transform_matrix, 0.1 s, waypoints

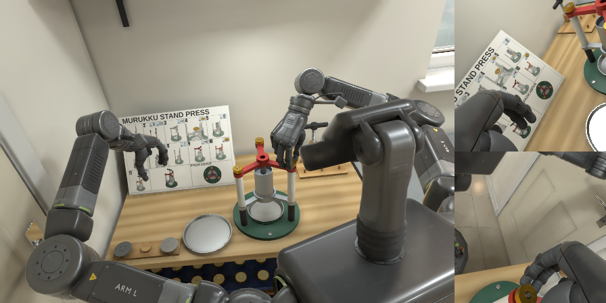R 435 -77 247, -1 1 -100, -45 89 1, 20, tips 15 29 124, 23 65 126, 6 64 125, -10 40 64, -21 39 57. L 567 288 271, 0 0 -100, -65 76 0, 59, tips 15 -10 124, 24 -84 125, 7 -84 125, -10 -41 66, -21 -39 60. Base. Camera -173 287 794, 78 -23 -58, -36 -93 -11
right matrix: -0.894 -0.449 -0.006 0.435 -0.449 0.894 0.007 -0.077 0.003 0.009 -1.000 0.247; gripper: 0.020; thumb: 0.015 0.029 0.124; index: 0.023 0.065 0.126; middle: 0.006 0.064 0.125; ring: -0.010 0.040 0.064; little: -0.021 0.039 0.057
left matrix: -0.760 -0.650 0.001 0.567 -0.650 0.760 -0.003 0.288 0.001 -0.003 -1.000 0.271; gripper: 0.059; thumb: 0.015 -0.010 0.124; index: 0.024 -0.084 0.125; middle: 0.007 -0.084 0.125; ring: -0.010 -0.041 0.066; little: -0.021 -0.039 0.060
base: 0.000 0.000 0.000

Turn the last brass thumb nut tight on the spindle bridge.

right matrix: -0.896 -0.445 -0.006 0.434 -0.445 0.896 0.004 -0.079 0.003 0.006 -1.000 0.247; gripper: 0.005; thumb: 0.017 0.046 0.119; index: 0.023 0.056 0.123; middle: 0.006 0.056 0.122; ring: -0.010 0.040 0.062; little: -0.020 0.040 0.055
left matrix: -0.764 -0.646 0.003 0.567 -0.646 0.764 -0.002 0.287 -0.001 -0.003 -1.000 0.272; thumb: 0.015 -0.009 0.124
